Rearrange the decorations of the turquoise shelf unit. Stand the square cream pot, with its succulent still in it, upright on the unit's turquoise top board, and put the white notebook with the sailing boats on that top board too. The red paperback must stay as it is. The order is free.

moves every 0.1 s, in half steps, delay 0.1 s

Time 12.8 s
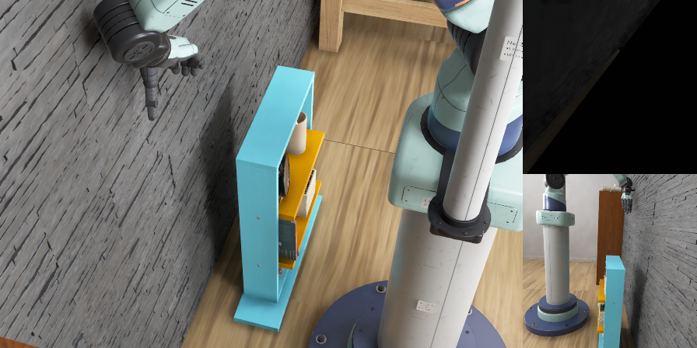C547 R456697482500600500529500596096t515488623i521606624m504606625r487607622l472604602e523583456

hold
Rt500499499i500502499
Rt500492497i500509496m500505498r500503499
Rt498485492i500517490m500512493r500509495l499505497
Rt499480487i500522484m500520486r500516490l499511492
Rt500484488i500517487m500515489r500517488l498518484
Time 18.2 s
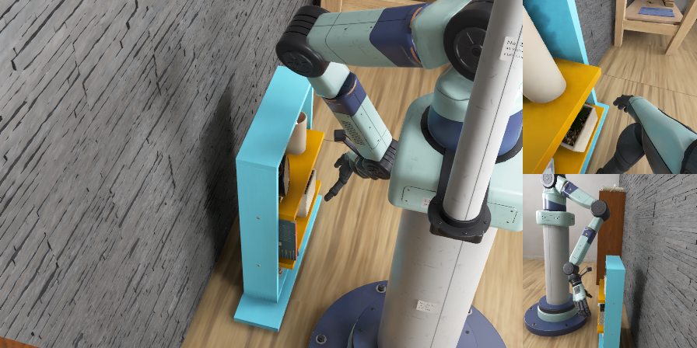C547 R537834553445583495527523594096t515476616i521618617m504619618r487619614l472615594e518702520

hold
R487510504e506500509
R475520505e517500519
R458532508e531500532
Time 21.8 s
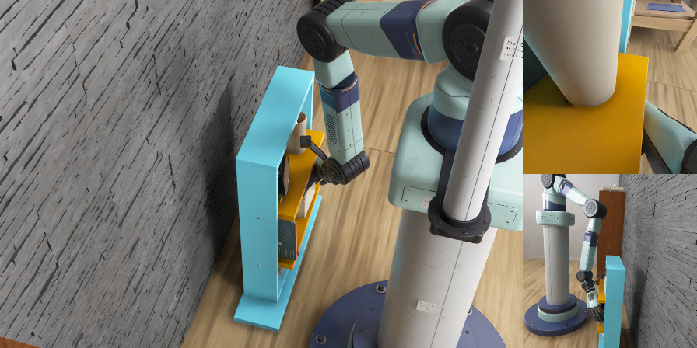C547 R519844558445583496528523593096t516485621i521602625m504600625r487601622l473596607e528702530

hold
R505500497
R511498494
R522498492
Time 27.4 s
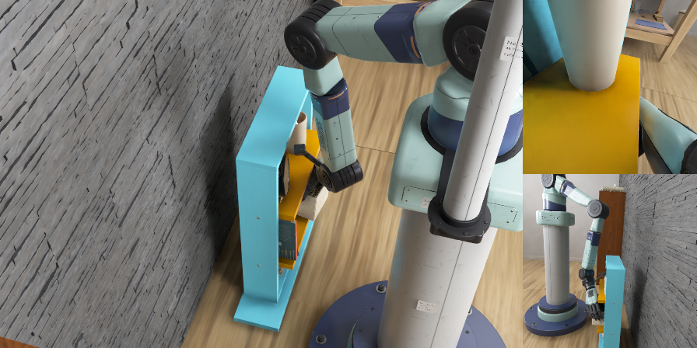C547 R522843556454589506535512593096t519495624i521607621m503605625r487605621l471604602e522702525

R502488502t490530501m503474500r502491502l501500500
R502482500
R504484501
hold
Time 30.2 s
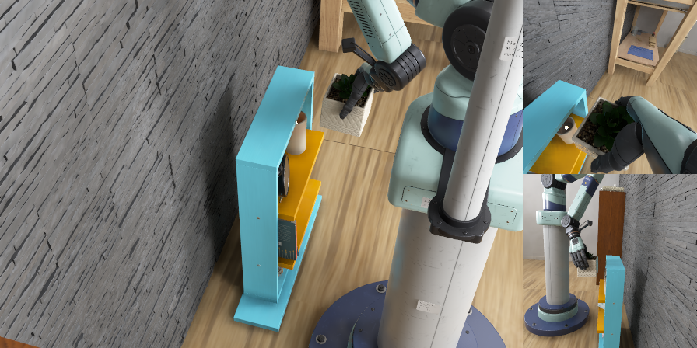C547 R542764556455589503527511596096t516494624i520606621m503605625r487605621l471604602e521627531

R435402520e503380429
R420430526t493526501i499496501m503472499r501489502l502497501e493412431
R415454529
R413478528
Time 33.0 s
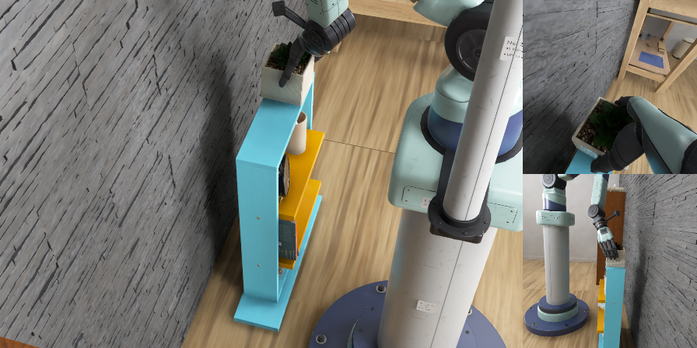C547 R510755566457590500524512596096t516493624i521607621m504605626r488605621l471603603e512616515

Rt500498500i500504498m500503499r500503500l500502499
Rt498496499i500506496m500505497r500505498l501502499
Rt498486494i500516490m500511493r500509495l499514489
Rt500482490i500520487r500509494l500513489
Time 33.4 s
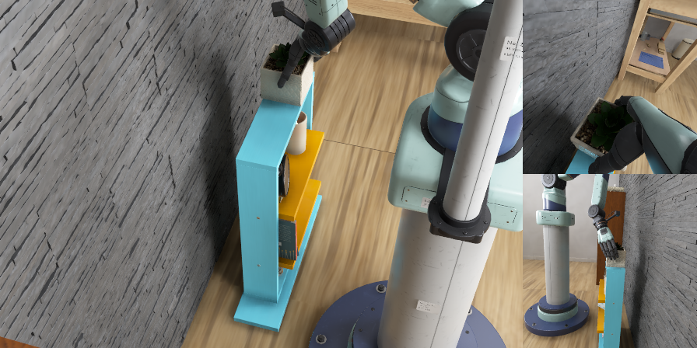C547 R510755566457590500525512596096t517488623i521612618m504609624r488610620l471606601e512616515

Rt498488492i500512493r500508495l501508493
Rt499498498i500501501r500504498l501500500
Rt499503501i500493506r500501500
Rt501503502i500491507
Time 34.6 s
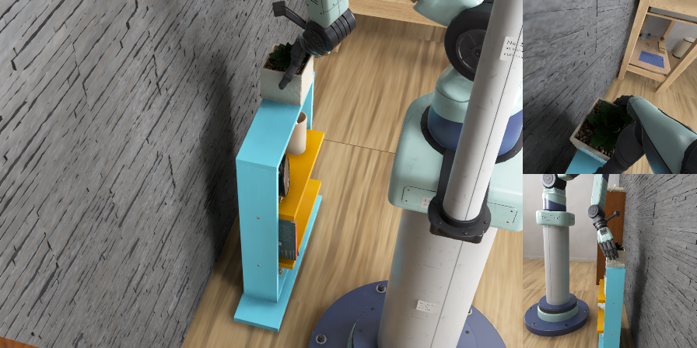C547 R510755566457590500524512596096t515477617i521617617m504618618r488618615l471615595e513616515

hold
R515492495t500492495i500513489m500511491r500510492l498509490
R532484490t498487491i501515487r500509492e514482503
R556474484t500489491i500512489m500510491e524474511
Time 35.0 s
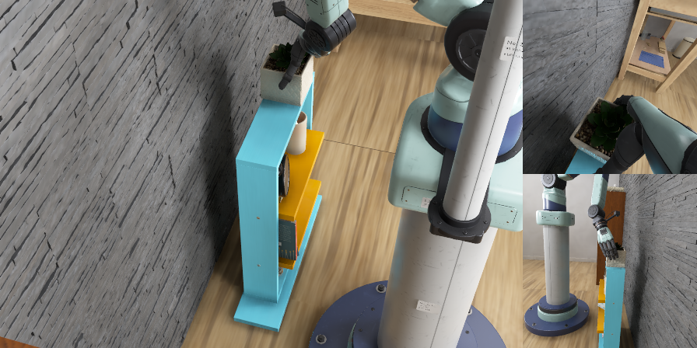C547 R511755566457590500524512596096t515473615i521623612m504623614r488623611l471619591e514615516

R569480480498498500500i500504497r500506495l499505494e532478522
R579512478496490499500t501498497i500500501l499503496e537508550
R580552476494480497500l499503496e535550574
R572588473494470497500i500499501e526592586
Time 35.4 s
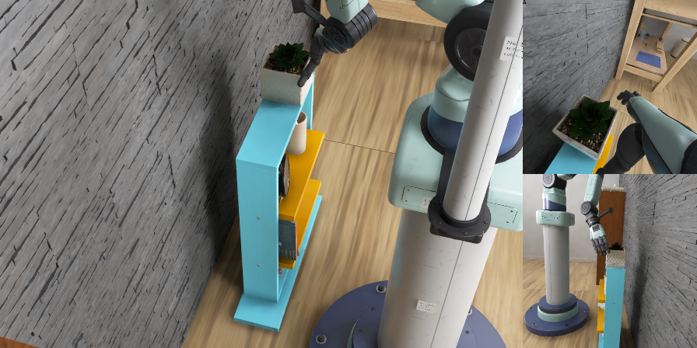C547 R523753562457590498522513597096t515464607i521631606m504630608r488631605l470623586e519616523

R561606467494466499500e523614584
R552614461492464499500e517626572
R547614456492464499500e517630560
R544614451492464499500e514630545
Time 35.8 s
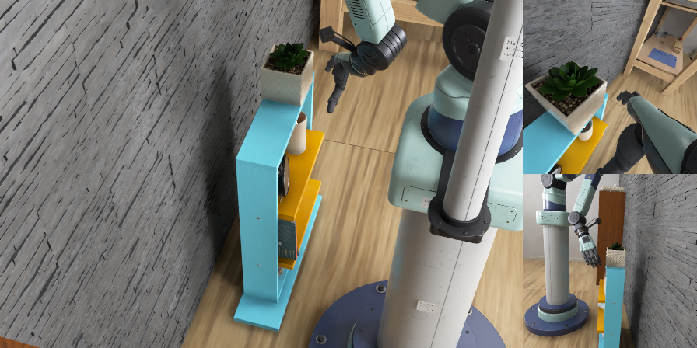C547 R534772556460591486502517599096t515464607i521630607m504630608r488631605l470623586e522636536

R540612449494464499500e516630536
R536614448494464499500e514630525
R532614447494462499500e515628515
R526618450492462499500e513628505
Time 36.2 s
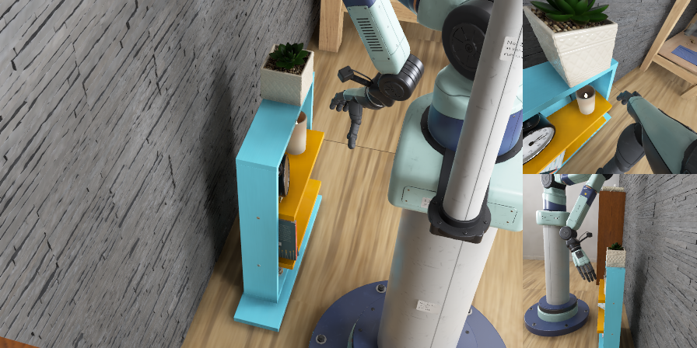C547 R541791547466590474481521596096t515464607i521630607m504630608r488631605l470623586e525659541

R517620452492462499500e511624494
R507622454492460499500e509620483
R494622456494458499500e507616475
R481616460496456501500e504606468
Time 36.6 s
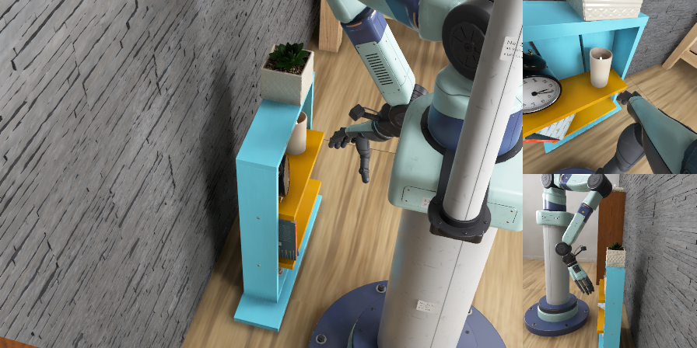C547 R544812538474589462459525587096t515464607i521630607m504630608r488631605l470623586e527680539

R472608464496458501500e501596464
R467592467496460501500e499580463
R467578471498464502500e496566465
R468560476498468502500
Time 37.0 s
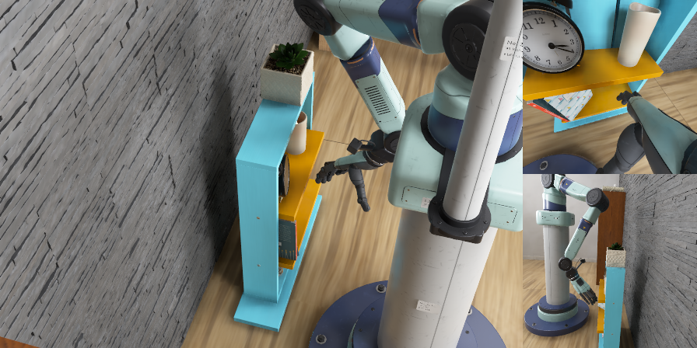C547 R539830531484587454438528573096t515464607i521630607m504630608r488631605l470623586e527695533

R472550478500472502500e507536483
R475536483500478502500e511522496
R480528488500482502500e516514503
R485516491e510508502
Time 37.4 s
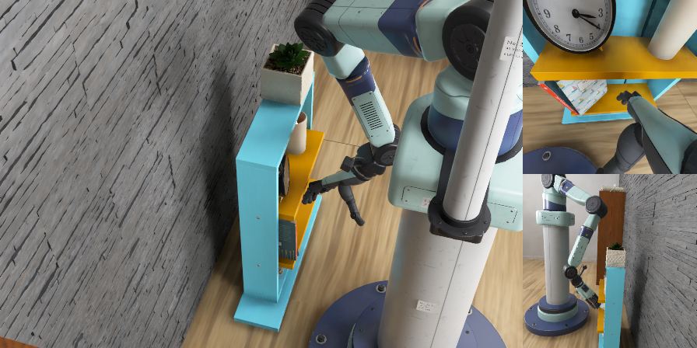C547 R535839528491587451426527562096t515464607i521630607m504630608r488631605l470623586e528700531

R493508497500494500500
hold
R498500502
hold
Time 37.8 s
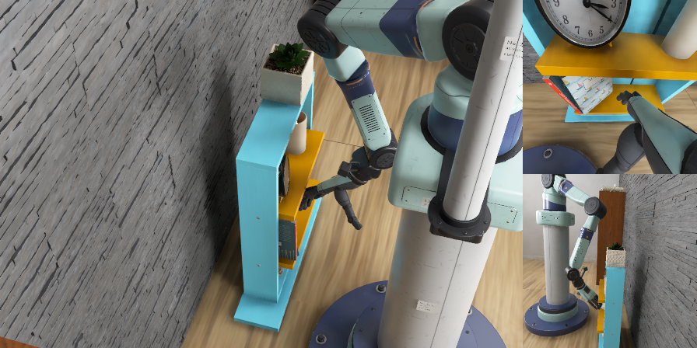C547 R534840527493586450424527559096t515464607i521630607m504630608r488631605l470623586e529701531

hold
R500500500
R498502500
R485508505502498502500
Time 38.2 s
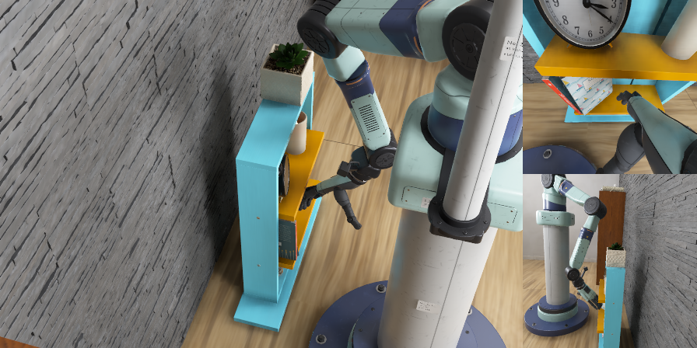C547 R533840527493586450424527559096t515464607i521630607m504630608r488631605l470623586e529701531

R467516512503498505500
R452524517e515510505
R446528518505500505500e538508524
R446526518e551502534
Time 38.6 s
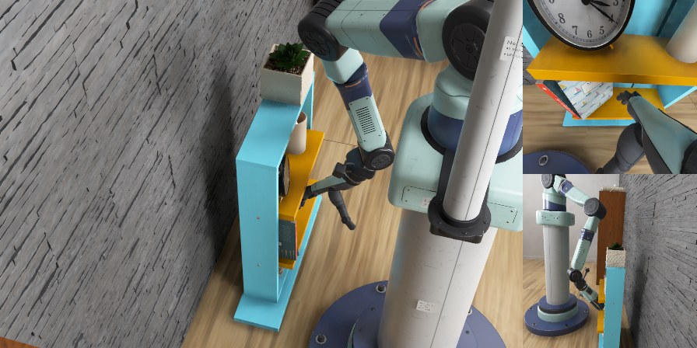C547 R528843529491587451423525559096t515464607i521630607m504630608r488631605l470623586e531702532

R448520517502500502500e553500534
R455512514498500498500e529498520
R464508509497500495500
R477504504
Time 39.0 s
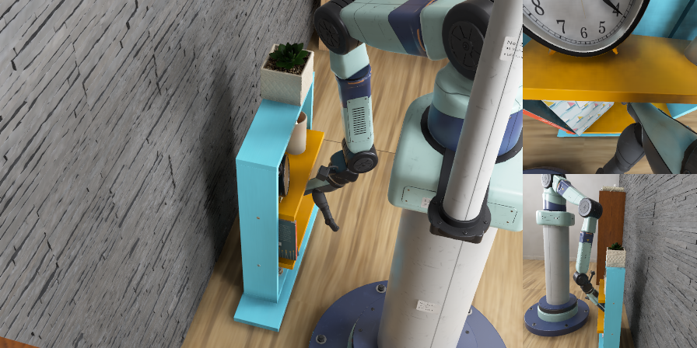C547 R519847531491587452423524559096t515464607i521630607m504630608r488631605l470623586e537702536

hold
hold
hold
R499500494
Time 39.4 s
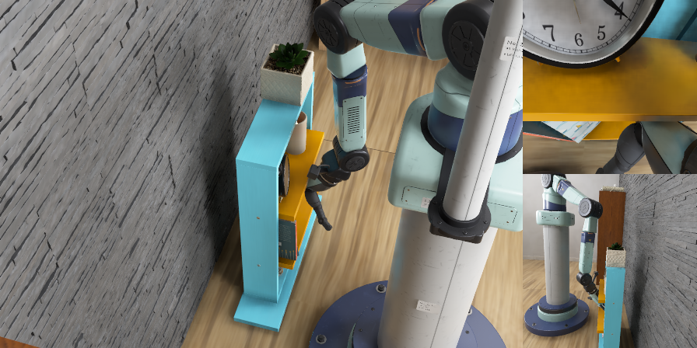C547 R517847532492587451423526559096t515464607i521630607m504630608r488631605l470623586e536702535

R497500485498500498500
R497500481496494499500
R501498482494490499500
R505498485494484501500
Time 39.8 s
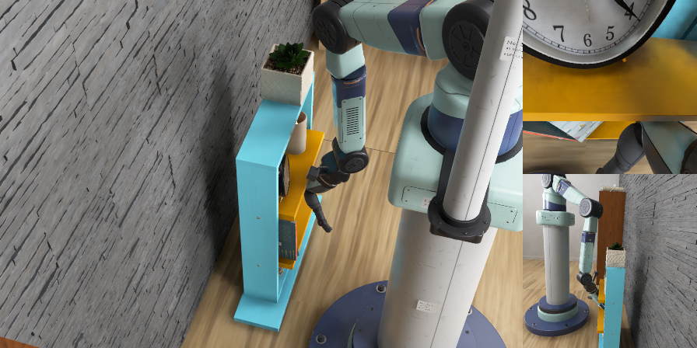C547 R516847529493586450422527557096t515464607i521630607m504630608r488631605l470623586e535702535

R505498485494484499500
R505498485494482499500
R503498484494484499500e494500497
R503498484494484499500
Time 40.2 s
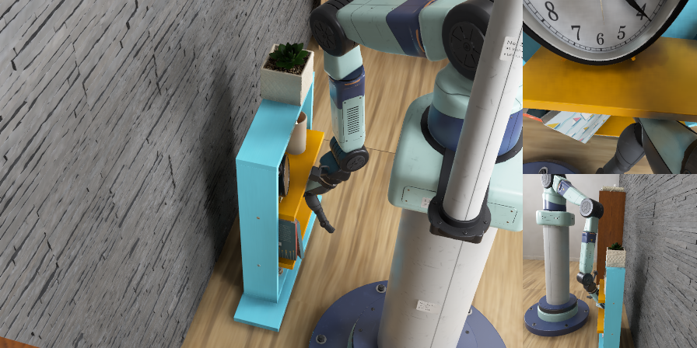C547 R518847527499585447417529548096t515464607i521630607m504630608r488631605l470623586e534702534

R503498486496484499500e504500503
R503498486494482499500e502500502
R503498486494484499500i500499501e502498502
R502498490496488499500
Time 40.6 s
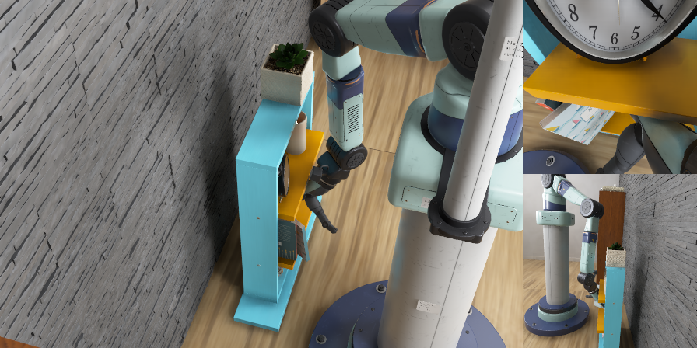C547 R518846524505583444413531539096t515464607i521630607m504630608r488631605l470623586e534702534

hold
R501500504502500500500
R500500510504502501500
R500500510504502503500
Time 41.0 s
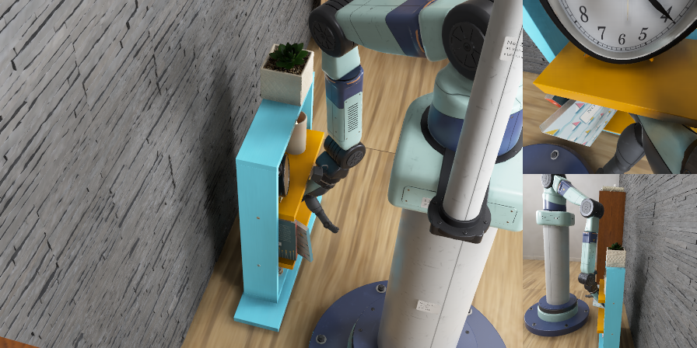C547 R519846523507583444412531536096t515464607i521630607m504630608r488631605l470623586e534702534

R499500508
hold
R500500502
hold
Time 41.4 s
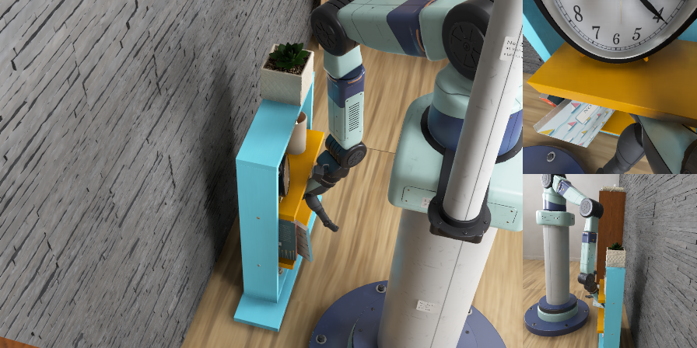C547 R518846525505583445412530536096t515464607i521629607m504630608r488631605l470623586e535702534

hold
R516494503502502500500t500508507i500488510m500488510r500487510l502488511
R532488504502506498500t500512510
R538484503504514499500t500511509i500487510m500489509r500487510l501488510
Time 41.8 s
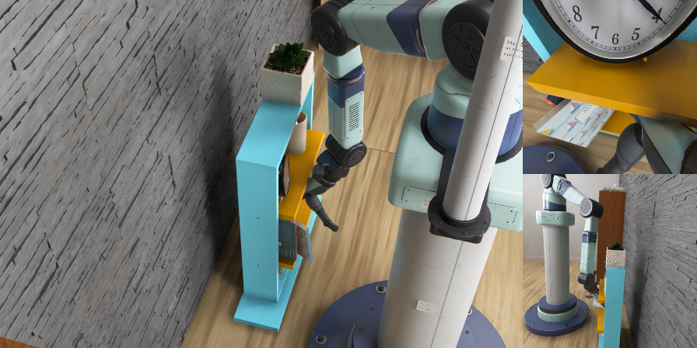C547 R520846525505584445412529537096t515468610i521624613m504625613r488625610l471616594e536701536

R531484500507522497500t500508505i500486509m500489508r500488508l500488508
R525484495511532496500t500505503i500486508m500489508r500488507l500488507
R529482489513538494500t500504502i500484506m500488506r500487505l500490505
R529480485516542493500t500504502i500486503m500487503r500488502l500490504
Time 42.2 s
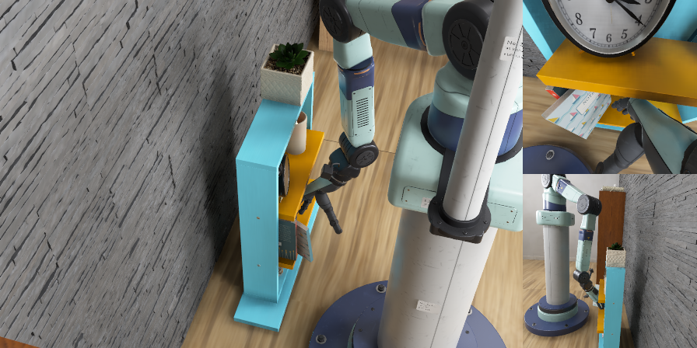C547 R525843525499586449419529550096t515478618i521607624m504610624r488609620l472599605e541697541

R528478483516544493500t500507504i500490501m500487501r500489501l500491503e500480510
R522478482517544495500t500509504i500489500m500488500r500488500l500488502
R514478482517544495500t500512505i500490500m500489500r500488500l500486501
R507478483519544497500t500513503i500490500m500488500r500489500l500495500
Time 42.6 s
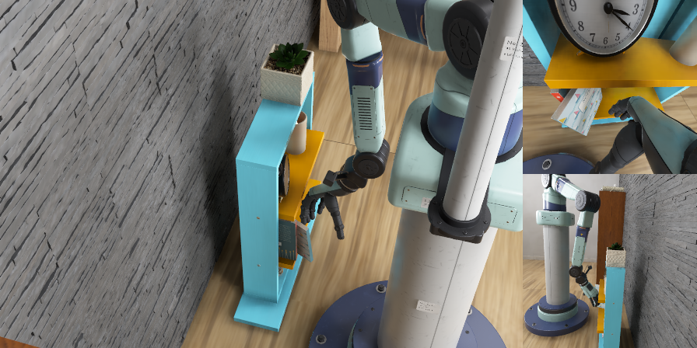C547 R529839523490591459436525572091t515487623i521591626m504594625r488593622l472584609e540694542

R501476482519544497500t500513501i500490500m500488500r500488500l500496500
R499472484519544497500t500512500i500490500m500488500r500488500
R495468483519544497500t500510500i500496500m500493500r500495500e470498484
R494464487519544497500t500511500i500495500m500495500r500495500
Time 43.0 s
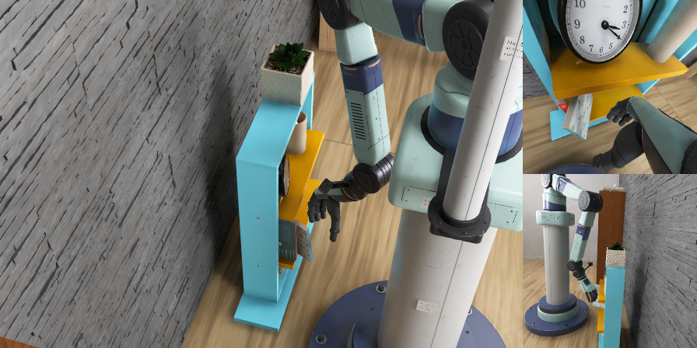C547 R529835520482595473458517589061t515503625i521578626m504580626r488579622l472578609e536693540

R494460487521544498500t500511500m500496500
R496456487521544498500t500511500
R498452487519544497500t500503499i500497499m500497499
R501450486519544497500t501514498i500492498m500495499
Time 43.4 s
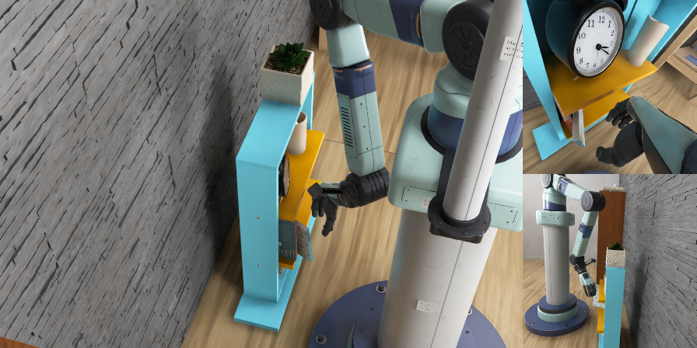C547 R528828518479597490483506598044t515516625i521575626m504575625r488576622l472578609e533693539

R501450486519544495500t500503500i500501500m500501500
R499452482519544495500
R496456479519544497500m500503501
R491462474519544497500t500498500
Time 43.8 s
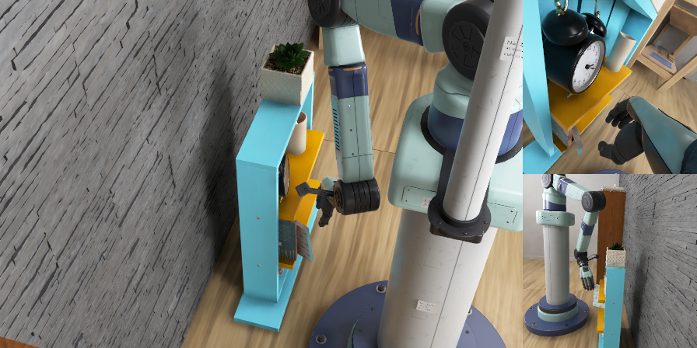C547 R528819516480598506509495599039t515520624i521574625m504575625r488575622l472578609e533693538

R485468473519544497500e478520476
R479478470519544497500e457518459
R473488469518542499500e441518446
R471498468516538499500e442518442
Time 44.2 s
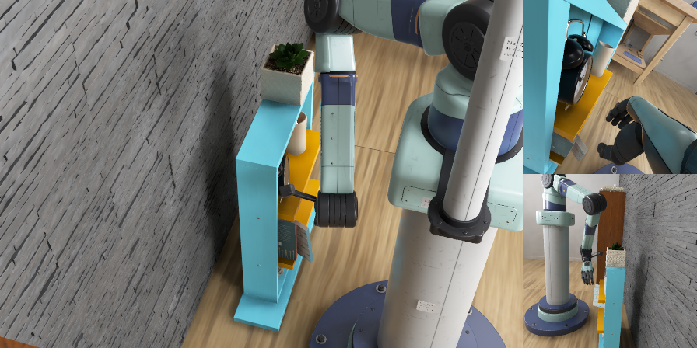C547 R526814512486596522535484592041t515519624i521575626m504575626r488575622l472578609e528696533

R473504472516534499500e446518443
R476510477514530499500e450514444
R479510484513526498500e455510449
R482510488509522498500e463504456
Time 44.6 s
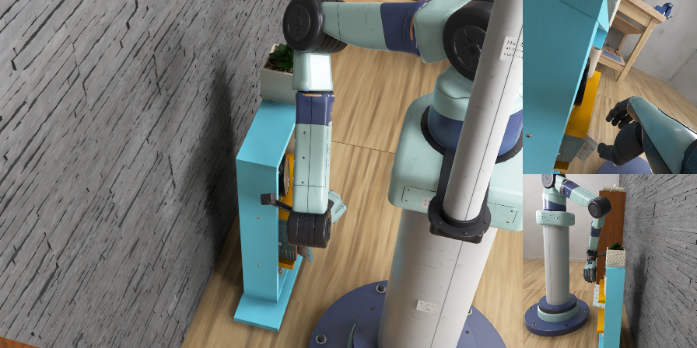C547 R522814508492594534553476582041t515519624i521575626m504575626r488575622l472578609e519699523

R487508492506516499500e472502466
R493506495504510499500e479500474
R496504497e479496480
Re481492482
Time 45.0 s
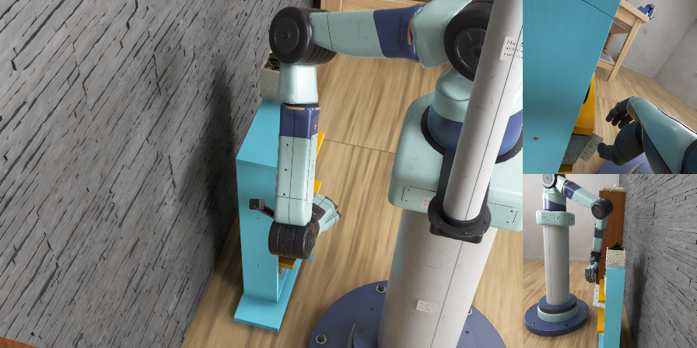C547 R520815507496592538560472575041t515519624i521575626m504575626r488575622l472578609e514699518

R498502502500502500500e481488484
R500500500
hold
hold
